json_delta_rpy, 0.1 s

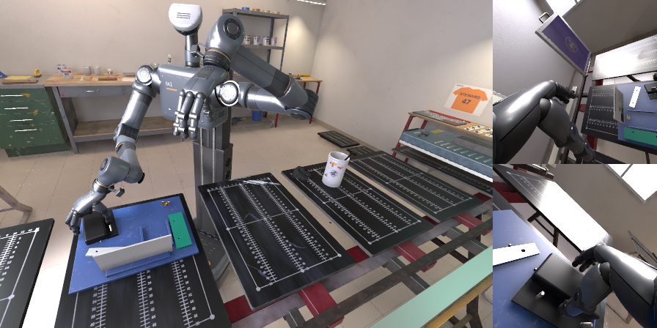R 598 -45 23, 1 -1 -100, 86 -51 2, 76, tips 17 0 124, 28 93 125, 6 93 125, -13 40 67. L 479 328 443, 0 0 -100, -100 0 0, 96, tips 17 13 122, 29 -106 123, 6 -107 125, -18 -107 121. Base. Camera 919 651 648, -80 -33 -50, -42 90 8

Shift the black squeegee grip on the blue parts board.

{"right": {"position": {"x": 0.4, "y": -0.6, "z": -0.2}, "rotation": {"roll": -0.3, "pitch": -0.1, "yaw": 0.0}}}
